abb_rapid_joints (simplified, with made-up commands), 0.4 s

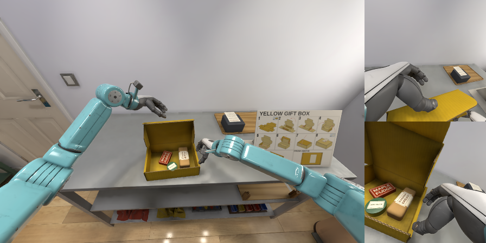R joints 46 40 -62 111 30 -65 74, 480 -108 92, -2 35 -94, 100 -5 -4, 58, tips 15 11 124, 21 83 125, 5 85 125. L joints 58 23 -35 89 59 -71 62, 583 56 284, -10 -75 -65, -98 -3 18, 51, tips 15 -14 124, 21 -80 125, 4 -80 125. Torso joints 385. Base. Camera 127 -5 602, 77 -4 -63, -5 -100 0
T_ROB_R: MoveAbsJ [46.0,40.0,-61.8,111.3,30.0,-65.1,74.3], v10, fine, tool0;
T_ROB_R: g_MoveTo 57.9;
T_ROB_R: Set_thumb [15.1,10.8,124.1];
T_ROB_R: Set_index [21.0,82.7,125.2];
T_ROB_R: Set_middle [4.5,84.6,125.2];
T_ROB_L: MoveAbsJ [58.4,22.9,-34.9,89.0,58.9,-71.4,61.8], v10, fine, tool0;
T_ROB_L: g_MoveTo 51.4;
T_ROB_L: Set_thumb [15.4,-13.7,124.0];
T_ROB_L: Set_index [21.2,-79.9,125.1];
T_ROB_L: Set_middle [4.2,-80.3,125.1];
Set_torso [384.8];
Set_base [0.0,0.0,0.0];

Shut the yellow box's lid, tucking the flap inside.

T_ROB_R: MoveAbsJ [45.9,39.2,-62.4,109.9,30.4,-65.3,73.9], v20, fine, tool0;
T_ROB_R: g_MoveTo 64.0;
T_ROB_R: Set_thumb [14.1,8.9,124.4];
T_ROB_R: Set_index [20.0,91.7,125.2];
T_ROB_R: Set_middle [4.6,84.7,125.2];
T_ROB_L: MoveAbsJ [54.2,25.8,-35.3,97.8,55.5,-72.4,66.5], v100, fine, tool0;
T_ROB_L: g_MoveTo 51.1;
T_ROB_L: Set_thumb [15.2,-13.5,123.9];
T_ROB_L: Set_index [21.4,-80.7,124.8];
T_ROB_L: Set_middle [4.2,-80.6,124.8];
Set_base [0.0,0.1,0.0];
